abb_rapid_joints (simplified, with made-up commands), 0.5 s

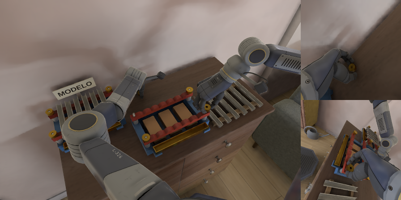R joints 67 67 -87 120 85 -70 -25, 364 -127 1034, 1 -2 -100, 28 96 -1, 19, tips 15 28 125, 24 60 125, 6 64 125, -10 43 56, -22 42 51. L joints 7 76 -102 49 65 -40 37, 662 -6 920, 0 0 -100, -94 35 0, 36, tips 16 -21 124, 24 -72 125, 6 -72 125, -10 -40 66, -22 -39 60. Torso joints 667. Base. Camera 115 224 1588, 56 -28 -78, -53 -85 -7
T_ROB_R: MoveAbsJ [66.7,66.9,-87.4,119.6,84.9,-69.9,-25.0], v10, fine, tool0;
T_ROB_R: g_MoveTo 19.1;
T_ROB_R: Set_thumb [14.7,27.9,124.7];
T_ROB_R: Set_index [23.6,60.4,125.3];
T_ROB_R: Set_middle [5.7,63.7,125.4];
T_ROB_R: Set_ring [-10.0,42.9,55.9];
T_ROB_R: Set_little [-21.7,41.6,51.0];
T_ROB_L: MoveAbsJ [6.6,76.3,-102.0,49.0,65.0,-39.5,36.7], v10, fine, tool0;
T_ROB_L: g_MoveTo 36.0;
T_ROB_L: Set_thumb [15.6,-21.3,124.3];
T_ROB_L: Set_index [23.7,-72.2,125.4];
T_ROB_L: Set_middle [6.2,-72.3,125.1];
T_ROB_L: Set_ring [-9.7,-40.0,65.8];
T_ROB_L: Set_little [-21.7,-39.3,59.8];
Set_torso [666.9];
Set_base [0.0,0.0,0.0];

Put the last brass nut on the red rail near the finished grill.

T_ROB_R: MoveAbsJ [66.6,66.9,-87.3,119.5,84.9,-69.9,-24.9], v10, fine, tool0;
T_ROB_R: g_MoveTo 3.6;
T_ROB_R: Set_thumb [13.6,39.8,122.0];
T_ROB_R: Set_index [22.9,56.6,124.2];
T_ROB_R: Set_middle [5.6,55.8,122.4];
T_ROB_R: Set_ring [-10.1,43.2,55.6];
T_ROB_R: Set_little [-21.3,41.5,51.0];
T_ROB_L: MoveAbsJ [7.2,68.6,-85.5,49.0,52.4,-45.9,31.0], v150, fine, tool0;
T_ROB_L: g_MoveTo 28.6;
T_ROB_L: Set_thumb [14.6,-26.3,124.3];
T_ROB_L: Set_index [23.7,-67.2,125.4];
T_ROB_L: Set_middle [6.2,-67.3,125.1];
T_ROB_L: Set_ring [-9.7,-40.0,65.9];
T_ROB_L: Set_little [-21.6,-39.3,59.9];
Set_base [0.0,0.1,0.0];
